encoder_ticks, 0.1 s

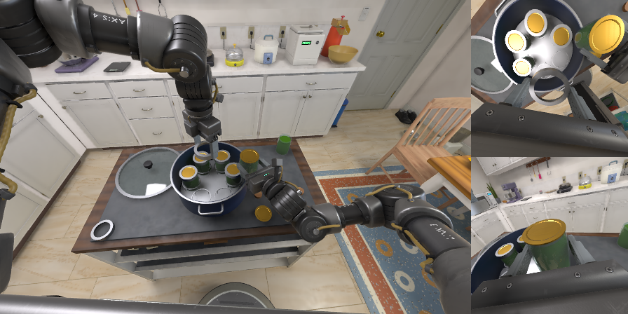R joints 56 28 -107 122 59 -52 -149, 537 -28 214, 85 49 -21, 50 -87 0, 68. L joints 120 13 -114 101 -69 26 134, 512 112 308, 0 1 -100, -67 -74 0, 72. Torso joints 809. Camera 130 2 684, 68 3 -73, 4 -100 0
2687,2364,829,3442,2721,1453,347,68,3412,2200,756,3198,1261,2339,3574,72,809

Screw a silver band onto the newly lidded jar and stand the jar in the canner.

2685,2364,829,3441,2723,1457,345,59,3397,2129,777,3123,1251,2351,3687,62,810
